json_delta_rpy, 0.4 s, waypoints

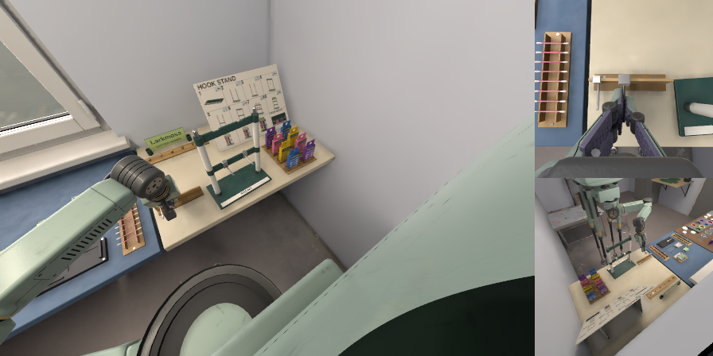R 661 46 83, 41 0 -91, -1 -100 0, 3. Base. Camera 220 -42 591, 53 -35 -77, -56 -83 0

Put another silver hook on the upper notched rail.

{"arm": {"position": {"x": -67.8, "y": -97.3, "z": 112.3}, "rotation": {"roll": 0.0, "pitch": 1.0, "yaw": 1.4}, "grip": 0.00}}
